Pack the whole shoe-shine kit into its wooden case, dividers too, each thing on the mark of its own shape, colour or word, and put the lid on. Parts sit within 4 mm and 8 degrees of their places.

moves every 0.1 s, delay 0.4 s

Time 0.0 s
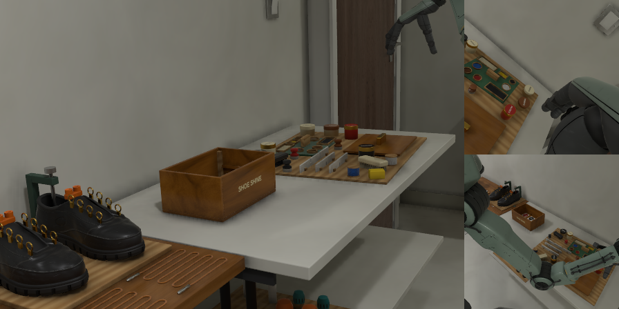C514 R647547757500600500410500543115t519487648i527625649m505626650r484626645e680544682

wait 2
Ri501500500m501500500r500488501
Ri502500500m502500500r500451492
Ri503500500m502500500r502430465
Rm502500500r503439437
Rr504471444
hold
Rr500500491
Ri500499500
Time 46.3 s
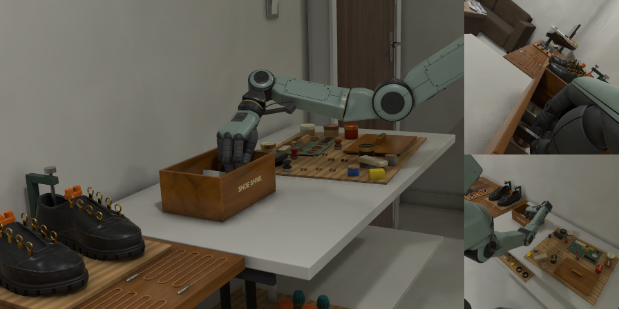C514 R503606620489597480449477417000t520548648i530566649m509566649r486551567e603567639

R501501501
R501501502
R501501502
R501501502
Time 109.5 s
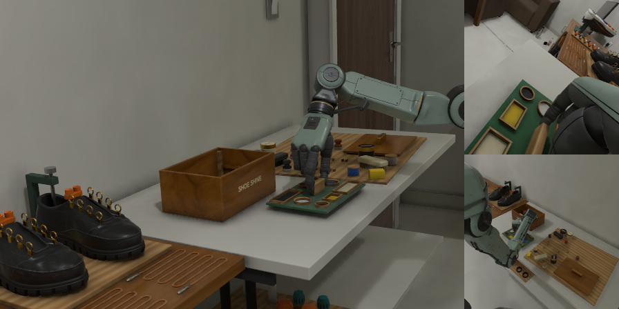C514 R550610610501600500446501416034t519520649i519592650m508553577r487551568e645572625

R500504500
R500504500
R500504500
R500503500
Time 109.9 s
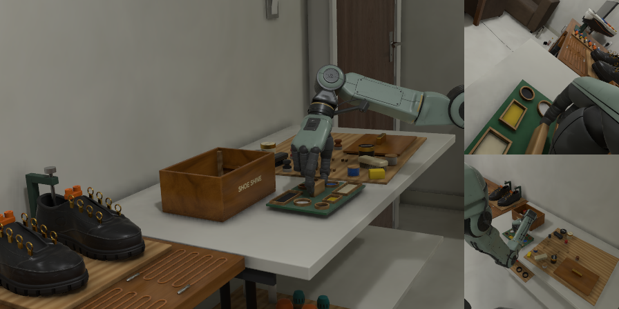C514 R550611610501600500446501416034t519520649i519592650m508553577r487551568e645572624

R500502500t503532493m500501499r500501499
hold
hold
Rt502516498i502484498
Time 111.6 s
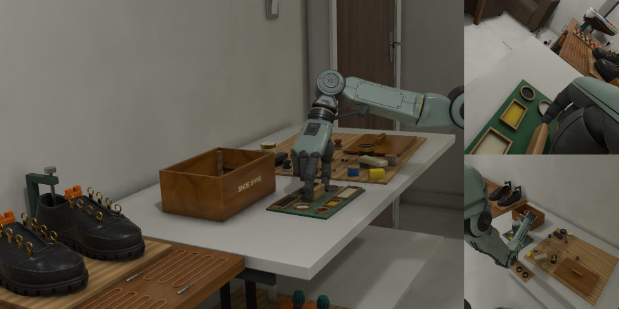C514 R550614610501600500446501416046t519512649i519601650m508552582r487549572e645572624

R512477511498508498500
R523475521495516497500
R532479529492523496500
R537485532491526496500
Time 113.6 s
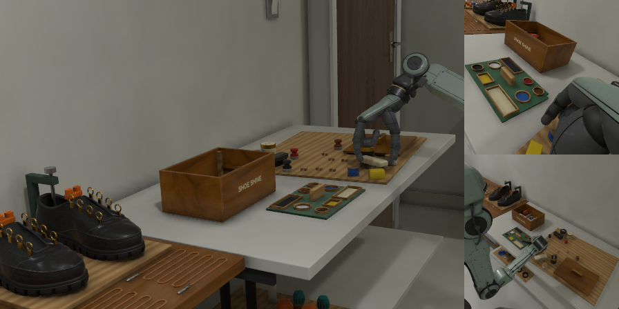C514 R594604645499594466400500504045t519512649i519600650m508553589r487549579e687580615

R500507500t500504500i500495500
R500508500t500499500i500499500
R500511500t501506499i501493499m500500499r500500499
R500514500t501500500i500499500m499500500r500500501
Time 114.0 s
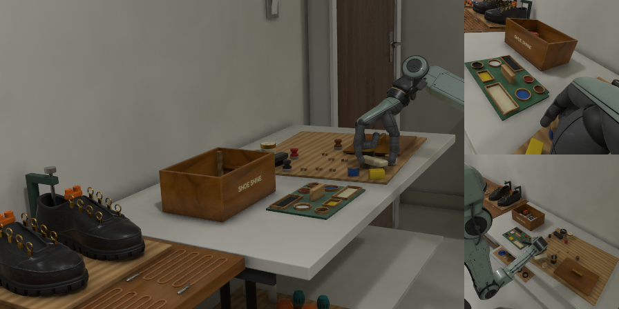C514 R594606645499594466400500504038t519517649i519595650m508553589r487549579e687580615

R500513500t500502500i500497500r500500501
R500509500i500502501m500500501r500500501
Ri500501500
R500501500
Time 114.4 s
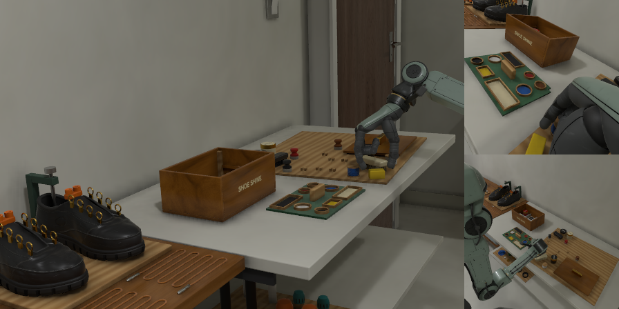C514 R594611645499594466400500504031t519521648i520589649m508553589r487549579e688580614

hold
hold
Rt500501500i500499500
Rt500505500i500496500
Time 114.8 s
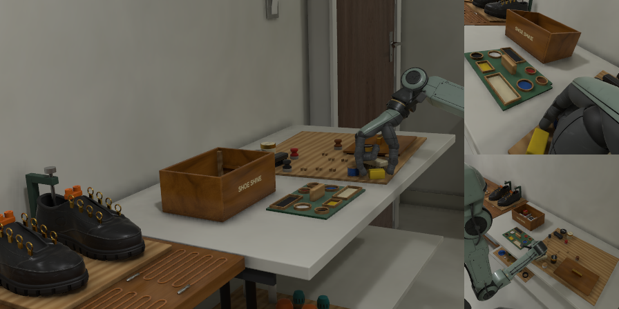C514 R594614645499594466400500504032t519521648i520591650m508553590r487549580e689579614

hold
Ri500496500
Rt500504500i500496500
Ri500496500
Rt500503500i500496500
Rt500499500i500499500
Rt500504499i500496499m500500499r500500499
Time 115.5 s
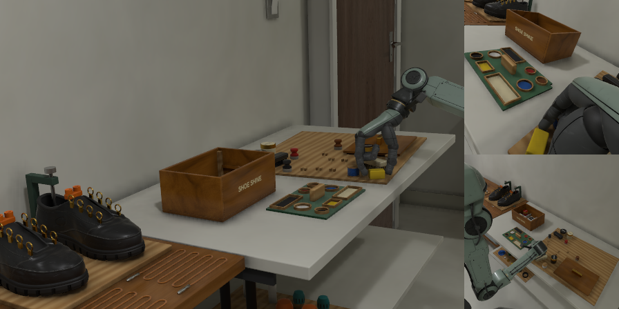C514 R594614645499594466400500504026t519525648i520587650m508553590r487549580e689579614

Rt501509498i501492498m500500496r500500496
R500499500t501513498i502488498
R500495500t501512498m500500496r500500496
R499491498500499500500m500500496r500500497
R492487490500494500500i501488497m500500496r500500497
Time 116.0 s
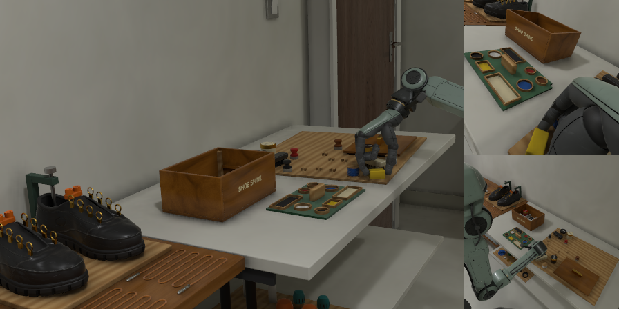C514 R594614645499594466400500504022t519527649i520584650m508553590r487549580e689579614

R483485479500487500500t501512498m500500496r500500497
R473487467500479500500m500500496r500501497
R466490457500473500500
R463493453500471500500m500500497r500501497
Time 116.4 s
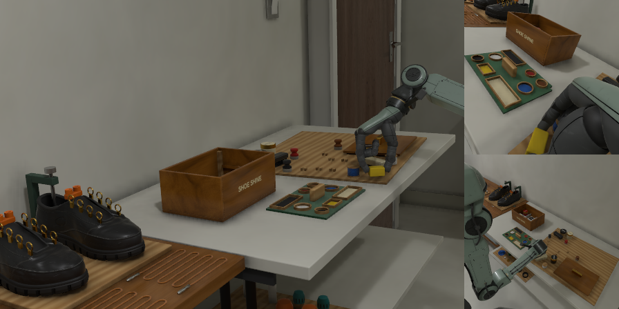C514 R593611644500594466400500502020t520529648i521583650m508553584r487549575e688579614

R462495451499470500500m500500497r500501497
R462498450499470500500
R463502450499471500500m500501498r500501498
R465506454499473501500
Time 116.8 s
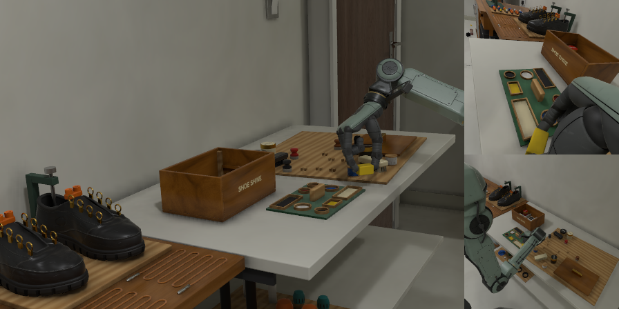C514 R581606629511594469405501468020t520529649i520582650m508553579r487550571e677579622

R470510460499476501500
R480512473499484501500
R489512486499492501500
R496508495500497501500
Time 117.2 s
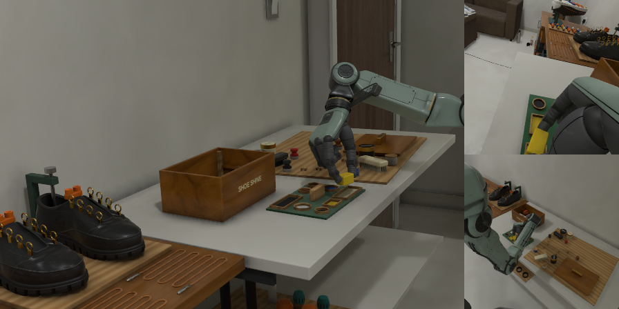C514 R565607608525594477429501430020t520529649i520583650m508553576r487551568e653575626

hold
hold
R499500501499499501500
R499501501
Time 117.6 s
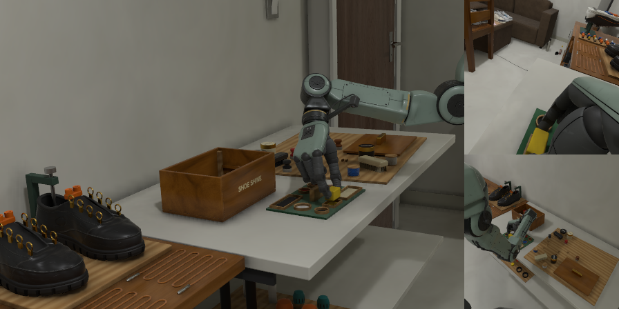C514 R557611598529594482446501416021t520529649i520583650m508554576r487551568e638568624

R499503500
R500504500
R500504500
R500505500
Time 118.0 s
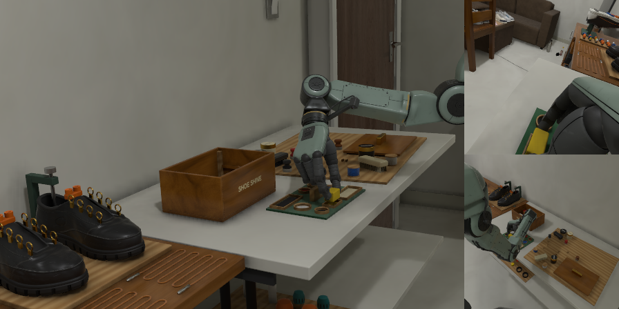C514 R557612598528594482447500415021t520529649i520583650m508554576r487551568e637568624

R500505500
R500504500
hold
hold
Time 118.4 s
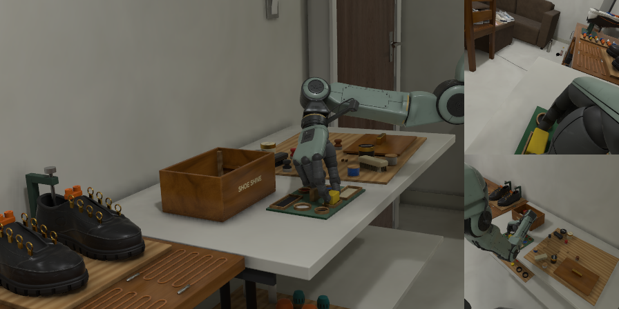C514 R556614598528594482446500416021t520529649i520583650m508554576r487551568e637568624

Rt500509498i501491498r500501500
Rt500503500i500497500r500501500
Rt500499500i500501500r500499500
Rr500499500
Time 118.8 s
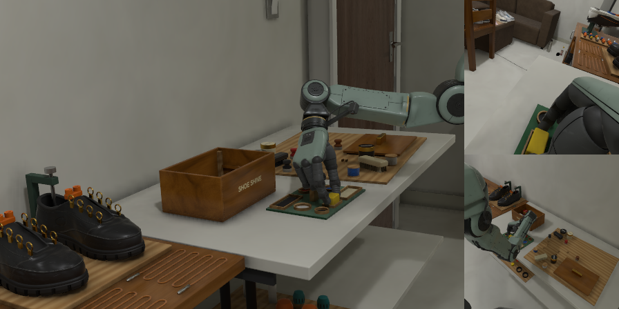C514 R556615598528594482446500416021t520529649i520583650m508554576r487551568e637568624

Rt500499500i500501500
Rt500499500
Rt500497500i500502500
Ri500502500
Rm500500501r500500501
Rm500499506r500499506
Ri500501500m500498509r500497507
R501496500m500498509r500498508
R501491501m500500507r500499506
R503486505m500501505r500500505
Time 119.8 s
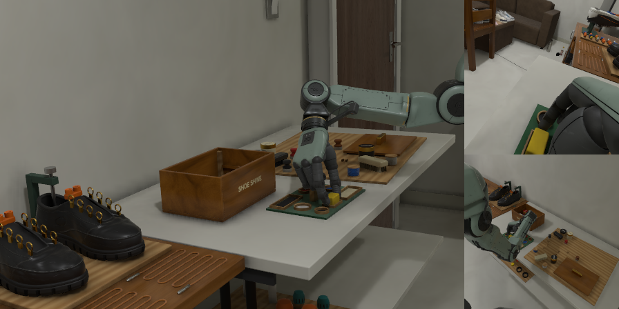C514 R556615598528594482446500416027t520524649i520586650m508554576r487551568e637568624

R506484511501502501500m500500503
R514484524504505504500m499500502
R522484537506506506500
R527486545507508507500
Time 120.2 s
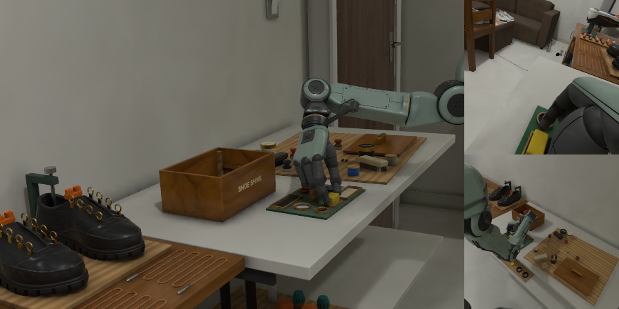C514 R557613598528594482446500416026t520524649i520587650m508552586r487548577e637568625

R529488549507509507500
R530490551508509507500
R530493551509509507500
R530494551508509507500
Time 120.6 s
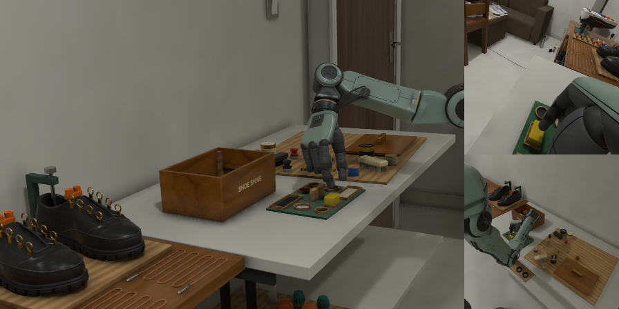C514 R562606608521597485441501419027t520524649i520588650m508552589r487548580e645572626

R530495551508509507500
R530498552509509507500
R530500551509509507500
R528503547508509506500
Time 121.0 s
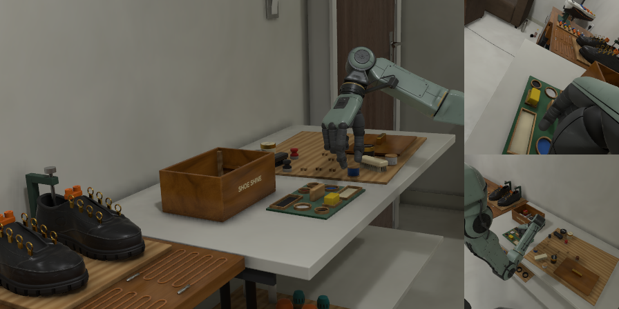C514 R574602627510599493431502427027t520524649i520588650m508552590r487548580e661577627

R524507540507508505500
R515510528506505504500
R508511515504502502500
R503508506502501500500
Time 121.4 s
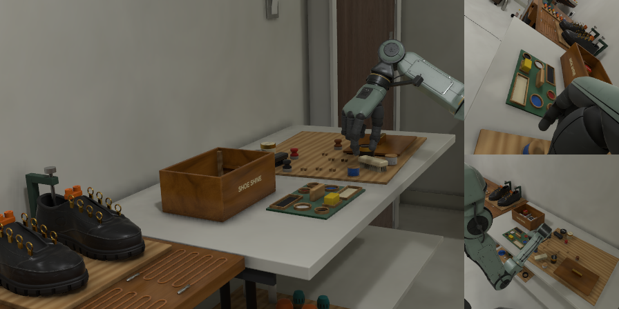C514 R588600653496600506420500440027t520524649i520588650m508552590r487548580e674579625

R501503502
hold
hold
R499506500t500501500
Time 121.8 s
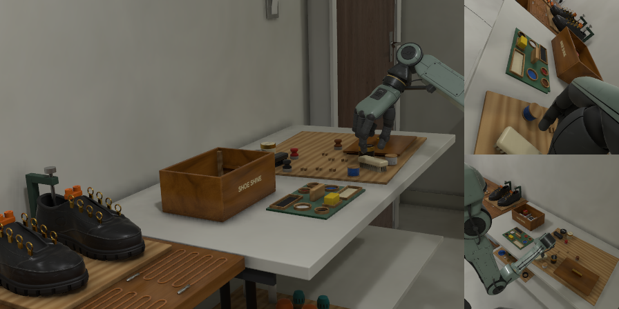C514 R596603666490599514416499446027t520524649i520588650m508552590r487548580e680579622

R499512500t500505499i500496499m500500499r500500499
R500516500t500501500i500499500m500501500r500501500
R500516500
R500513500m500500501r500500501
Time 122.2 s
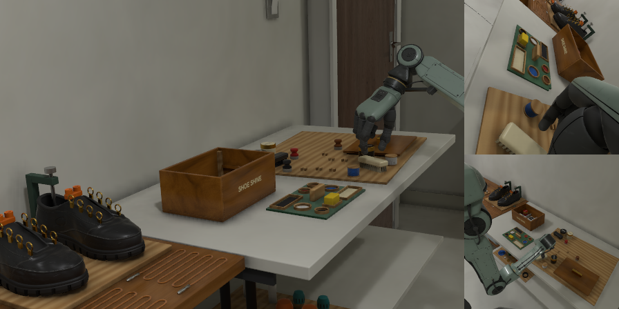C514 R596604666491599515415500447027t520524649i520588650m508552590r487548580e680580622

R500509500
hold
hold
hold
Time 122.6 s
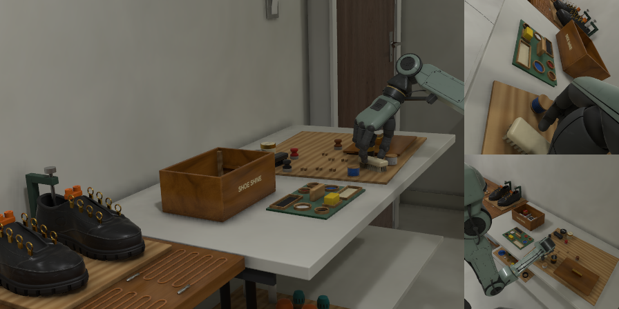C514 R596611666491599515415500447025t519526649i520587650m508553589r487549579e681580620

Rt500504500i500497500
Rt500506500i500495500
hold
Rt500505500i500495500
Rt500504500i500495500
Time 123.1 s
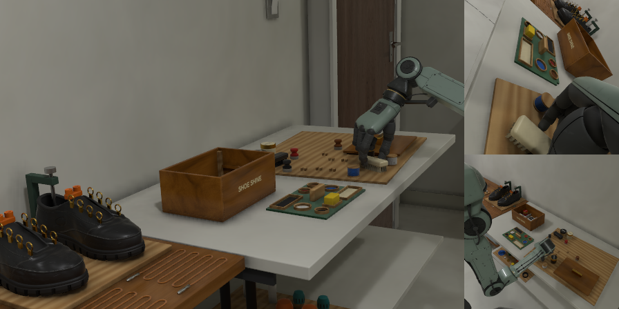C514 R596613666491599515415500447025t519525649i520587650m508552590r487548580e682580620

Rt500504500i500495500
Rt500501500i500498500
Rt500506498i501493498m500500498r500500498
Rt501512497i502488497m500500496r500500496
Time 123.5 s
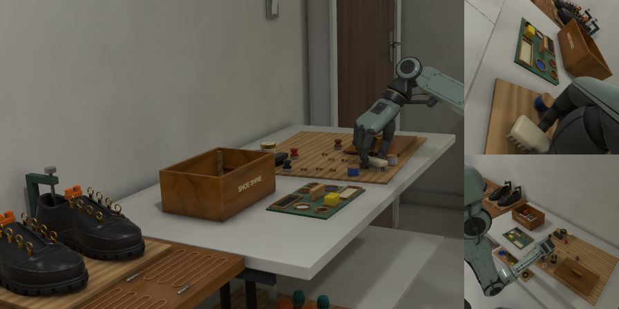C514 R596613666491599515415500447016t520532649i520582650m508552590r487548580e682580620

Rt501515496i502485496
R500498499m500500496r500500496
R500494499t501516496i502485496m500500496r500500497
R498488496500502500500r500500497
R495480490500506500500m500500496r500500497
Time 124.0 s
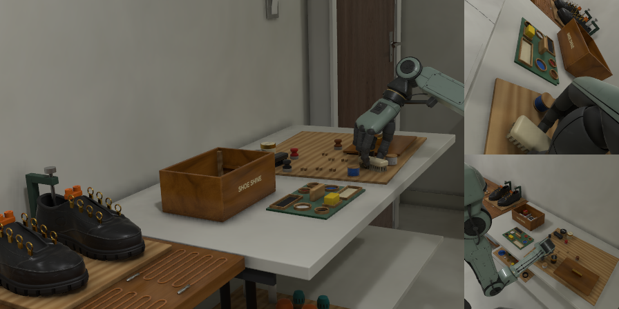C514 R596613666491599515415500447014t520533649i521579650m508552588r487548578e682580620

R491479482500512500500
R486483473500518500500m500500496r500501497
R483487468500520501500
R484492468500520501500t502515496m500500497r500501497
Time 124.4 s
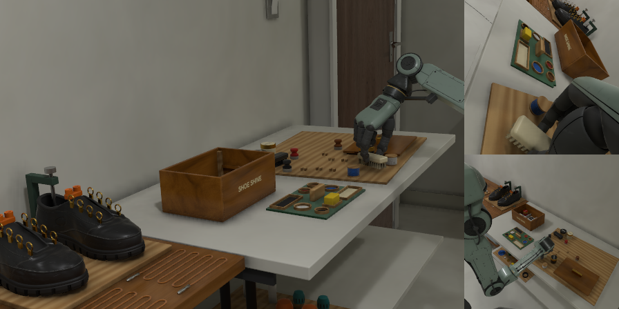C514 R596610665491598515415500448013t519534648i521579650m508552583r487548574e682580620

R485496470500519501500
R485498471500518501500m500501498r500501498
R485500471500518501500
R485501471499519501500
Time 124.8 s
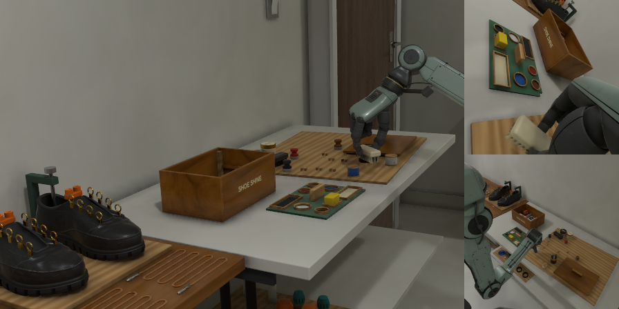C514 R589602653496598517404500474013t519534648i521579650m508552579r487549570e686580616

R484502471499519500500m500501499r499502499
R484504470499519500500
R484506469499520500500
R483508469500520501500
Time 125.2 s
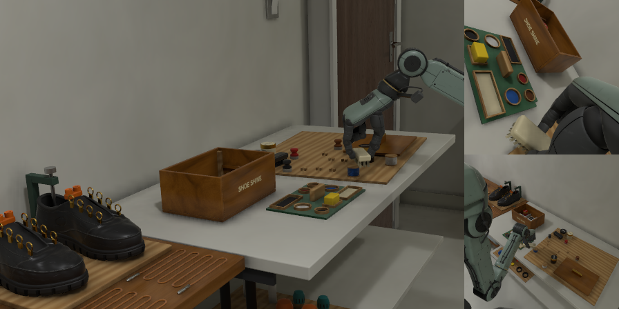C514 R582601640500598518400500502014t519534648i521579650m508553576r487550568e689580616

R483511468500520501500
R485514471499518500500
R490514481499512500500
R496511491500506500500
